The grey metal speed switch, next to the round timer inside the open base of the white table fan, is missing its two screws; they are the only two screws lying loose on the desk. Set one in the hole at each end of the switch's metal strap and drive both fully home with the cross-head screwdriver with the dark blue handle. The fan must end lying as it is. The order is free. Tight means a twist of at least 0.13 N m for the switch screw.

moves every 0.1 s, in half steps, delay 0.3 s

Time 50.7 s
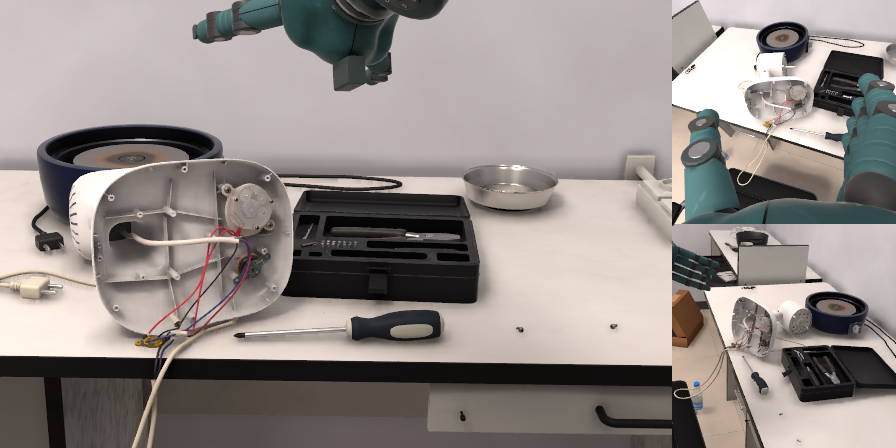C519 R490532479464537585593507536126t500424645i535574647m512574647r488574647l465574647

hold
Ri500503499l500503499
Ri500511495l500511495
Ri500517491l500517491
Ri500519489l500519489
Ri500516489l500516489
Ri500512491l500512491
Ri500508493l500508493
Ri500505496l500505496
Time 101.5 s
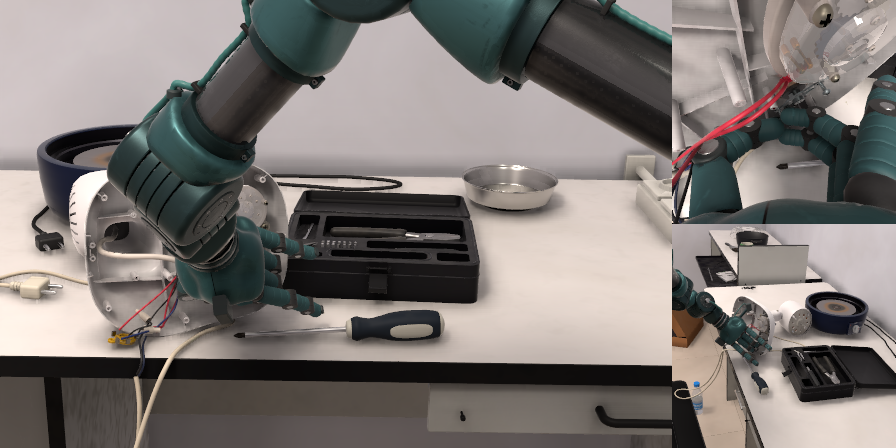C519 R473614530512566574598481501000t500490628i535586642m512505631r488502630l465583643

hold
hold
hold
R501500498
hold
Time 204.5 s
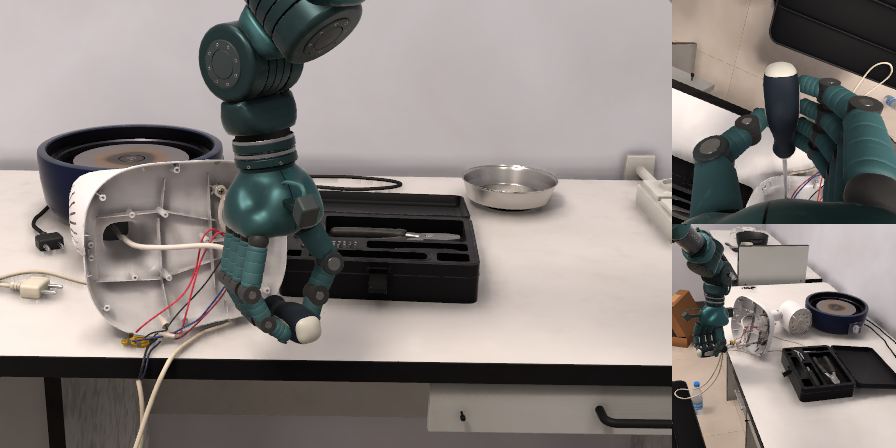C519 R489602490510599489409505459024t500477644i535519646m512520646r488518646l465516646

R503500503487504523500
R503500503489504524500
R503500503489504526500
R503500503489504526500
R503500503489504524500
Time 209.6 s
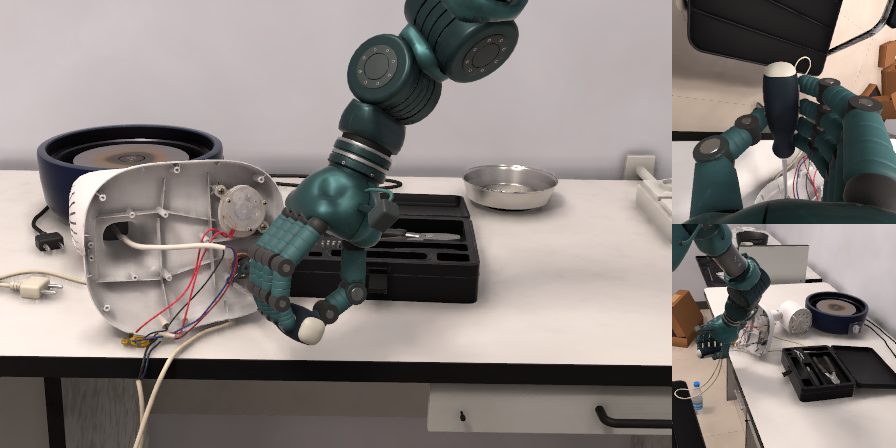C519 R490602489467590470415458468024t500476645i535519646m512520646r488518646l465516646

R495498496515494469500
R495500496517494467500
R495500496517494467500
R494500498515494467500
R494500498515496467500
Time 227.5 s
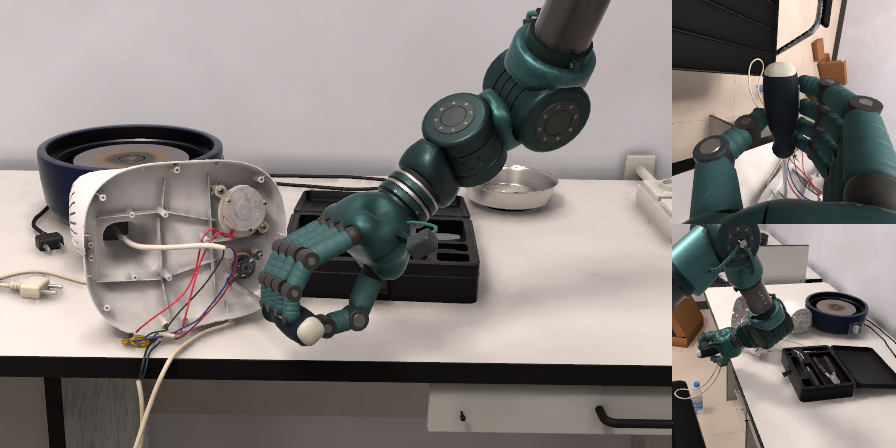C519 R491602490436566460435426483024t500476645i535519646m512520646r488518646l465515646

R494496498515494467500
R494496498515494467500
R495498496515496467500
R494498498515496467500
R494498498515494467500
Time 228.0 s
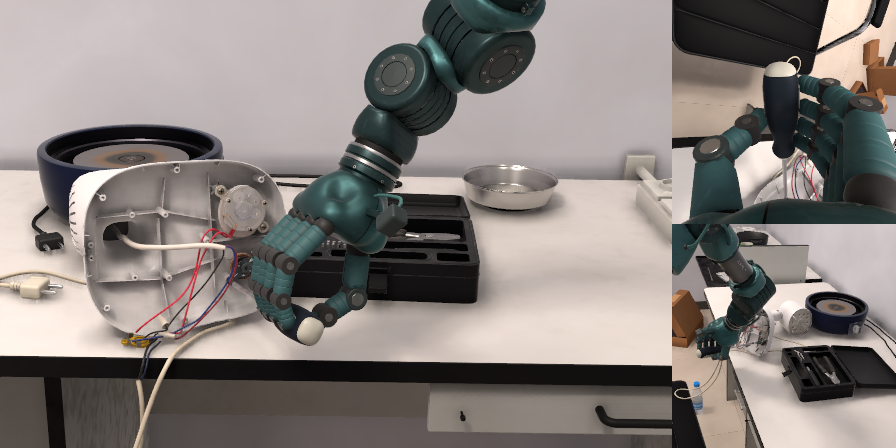C519 R490602489463587468417454470024t500476645i535519646m512520646r488518646l465515646

R494498498515494467500
R495498496515494467500
R495500496517494467500
R495500496517494467500
R495502496515494467500
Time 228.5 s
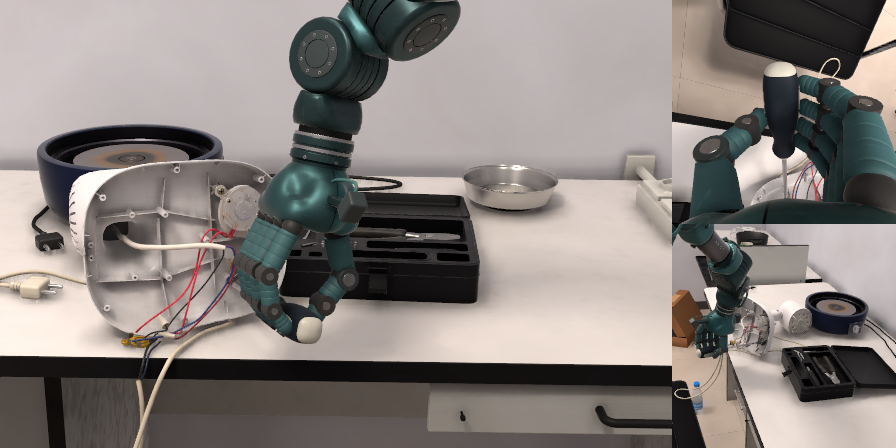C519 R489602489489597479409481462024t500476645i535519646m512520646r488518646l465515646

R494502498515496467500
R494502498515494467500
R495502496515494467500
R495504496515494469500
R497502497510496478500
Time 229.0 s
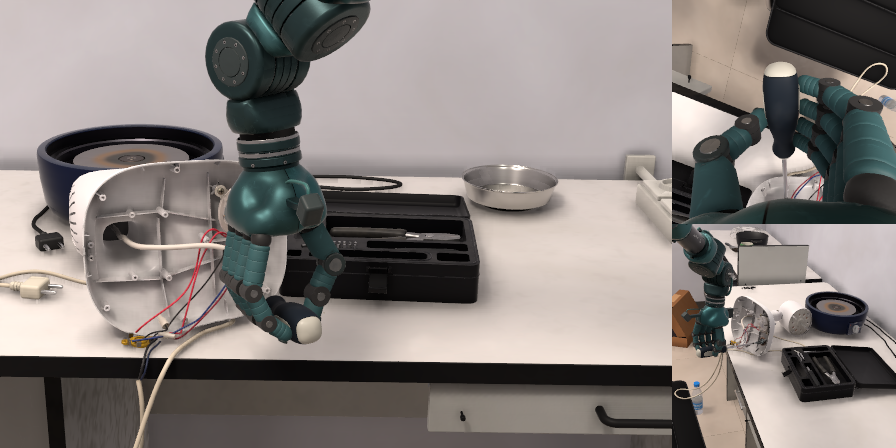C519 R489602489518598492410513458024t500476645i535519646m512520646r488518646l465516646

hold
R500502500
hold
hold
hold
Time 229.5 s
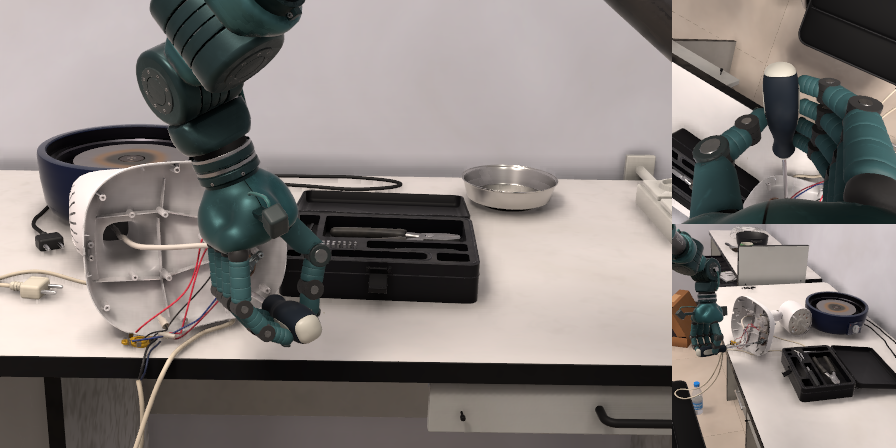C519 R488602489536593501416532457024t500476645i535519646m512520646r488518646l465516646

hold
R499500502
hold
R499498504
hold
R499500502
hold
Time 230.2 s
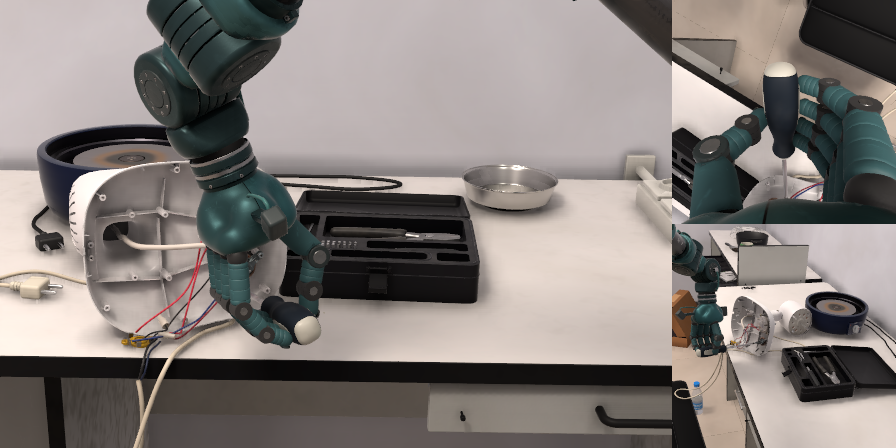C519 R488602489536593501416532457024t500476645i535519646m512520646r488518646l465516646

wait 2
Ri500487496r500490497l500491497
R499500502499500502500
R501498502497502510500
R503498503493504519500
R503498503489504524500
R503498503487504523500
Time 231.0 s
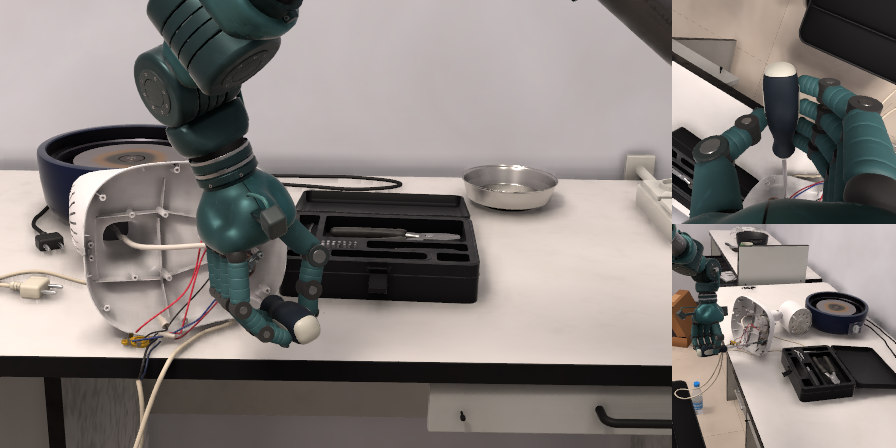C519 R488602489535594500415531457024t500477645i535519646m512520646r488518646l465516646

R503498505489504524500
R505500504489504526500
R503498503489504526500
R503498503487504525500
R503498503487504525500
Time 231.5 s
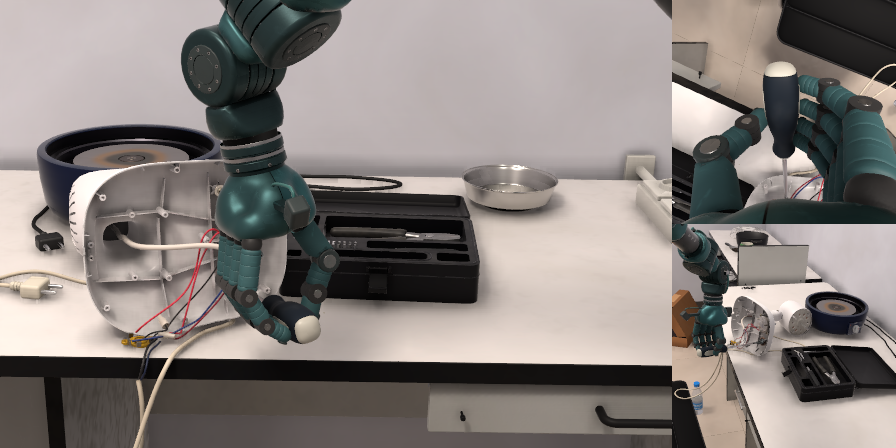C519 R488602489516598491410511458024t500477645i535519647m512520646r488518646l465516647

R505500504489504524500
R505500504489504524500
R503500503489504526500
R503500503489504526500
R503500503489504526500
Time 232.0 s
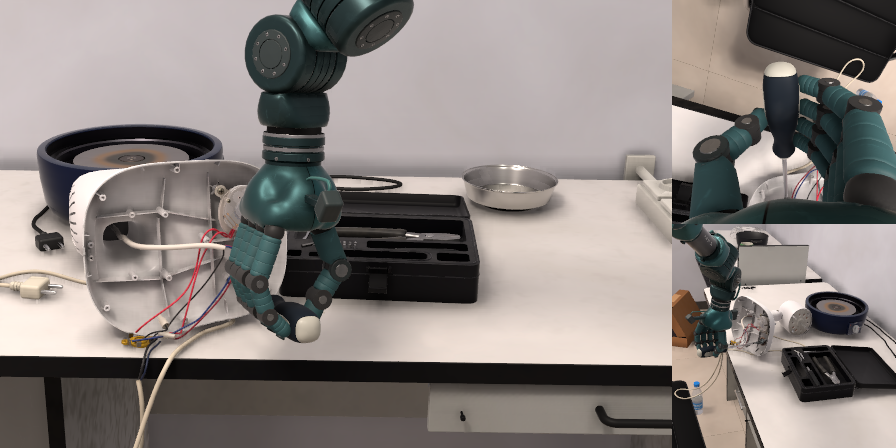C519 R489602490494598482409487462024t500477645i535519647m512520646r488518646l465516647

R503500503487504525500
R505500504487504523500
R505500504489504524500
R503502503489504524500
R503502503489504526500
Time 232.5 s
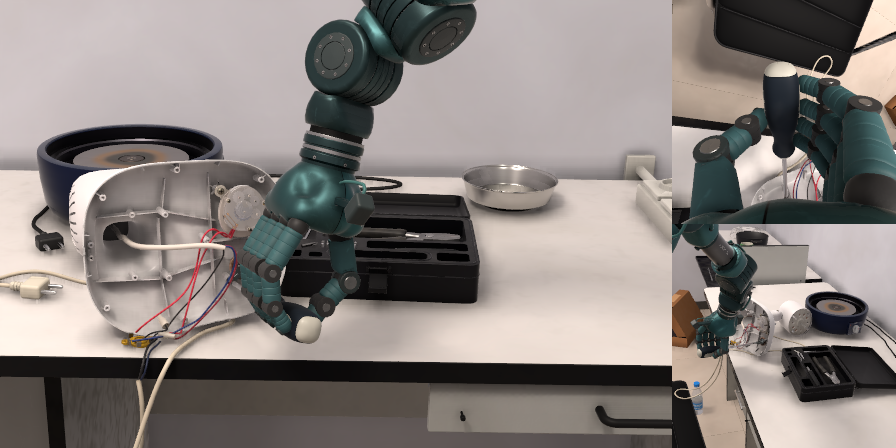C519 R489602490473592473412464467024t500477645i535519647m512520646r488518646l465516647

R503502503489502526500
R503502503489502524500
R503502503489504524500
R503502503489504524500
R503502503489504524500
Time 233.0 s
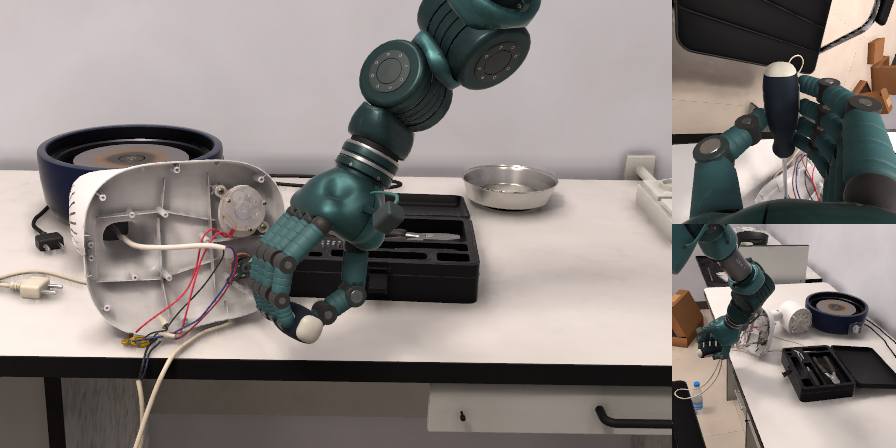C519 R490602490453581465422444474024t500476645i535519647m512520646r488518646l465515646

R503502503489504524500
R503504503489504524500
R503504503489504524500
R503504503489504524500
R503504503489504524500
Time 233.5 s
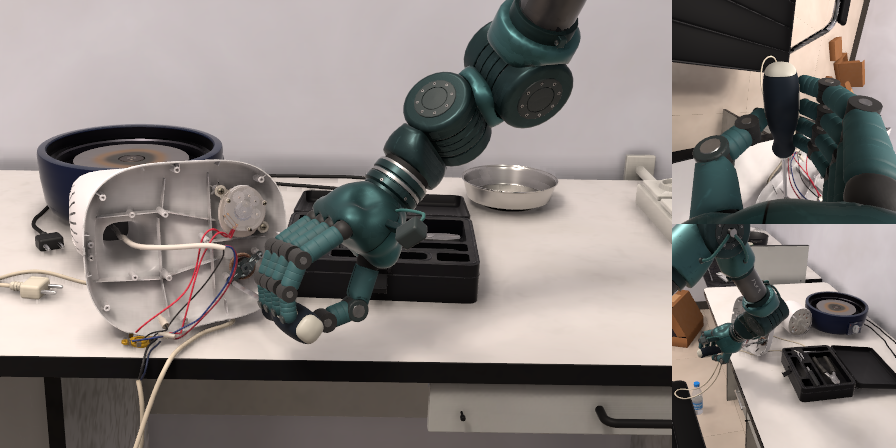C519 R490602490436566460434426483024t500476645i535519647m512520646r488518646l465516646

R501504502489504524500
R501504502489504524500
R501504502489504524500
R503504503489504526500
R501504502489504526500
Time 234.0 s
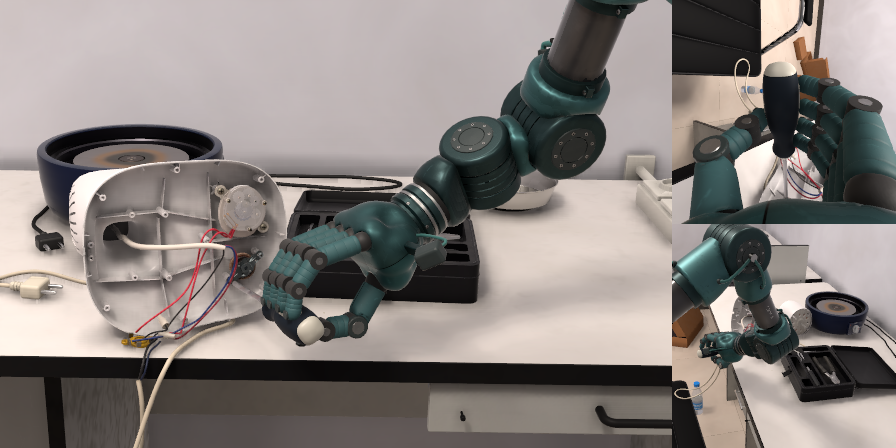C519 R491603490423547457451413493024t500477645i535519647m512520646r488518646l465516646

R501504502491504525500
R501504502492504523500
R501504502494502515500
R499502502
hold
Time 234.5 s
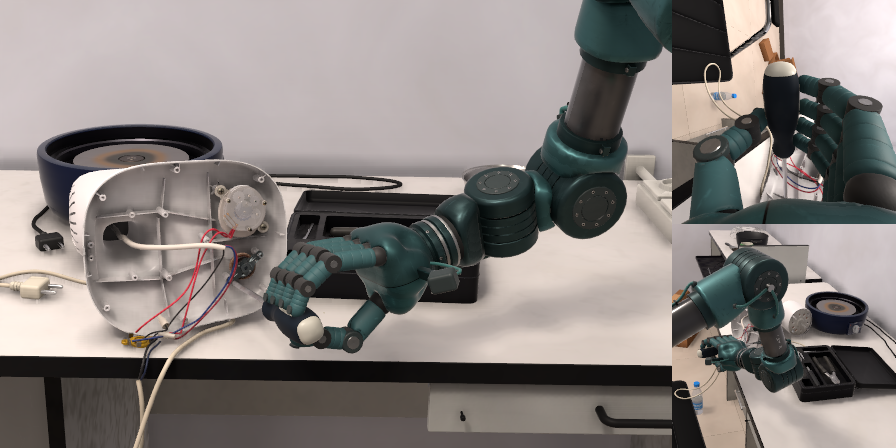C519 R491603491414526457470405503024t500477645i535519647m512520646r488518646l465516646

hold
R501500498
R501500496
R501500496
hold
R501498498505498489500
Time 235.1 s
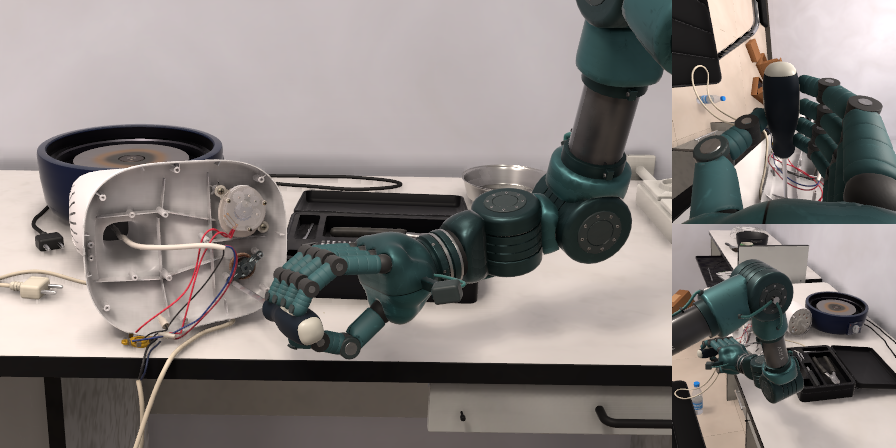C519 R491603490412521457474404505024t500477645i535519647m512520646r488518646l465516646

R498496499511496476500
R498492499515494469500
R498494499515494467500
R496494499515494467500
R496496499515494467500
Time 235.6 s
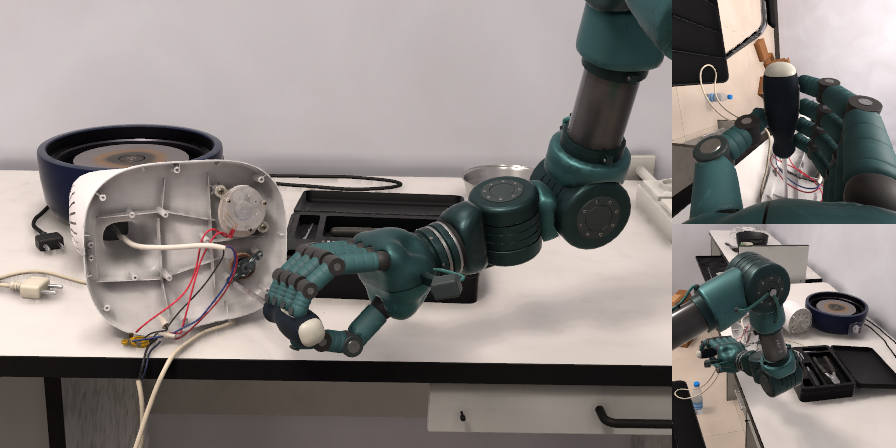C519 R491603490417535456461408498024t500477645i535519647m512520646r488518646l465516646

R496494499515494467500
R496494499515494467500
R496494499515494467500
R496496499517496467500
R496496499517496467500
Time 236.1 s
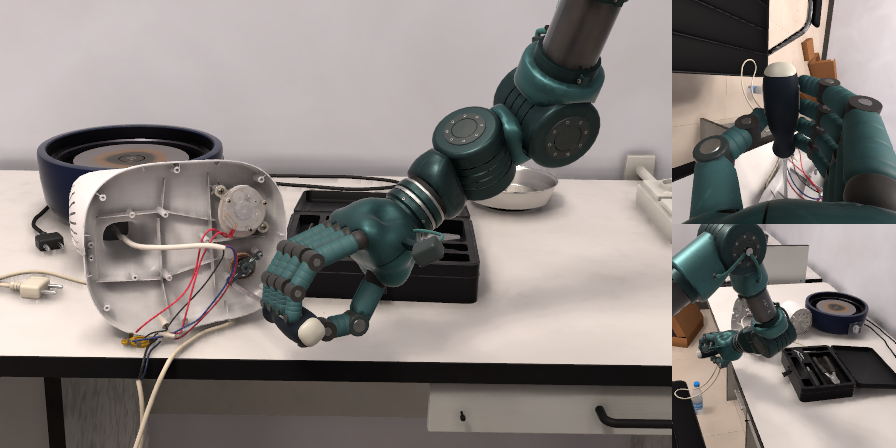C519 R491603490432561459439422486024t500477645i535519647m512520646r488518646l465516646

R494496498515494467500
R494496498515494467500
R494496498515494467500
R495496496515496467500
R494498498515496467500
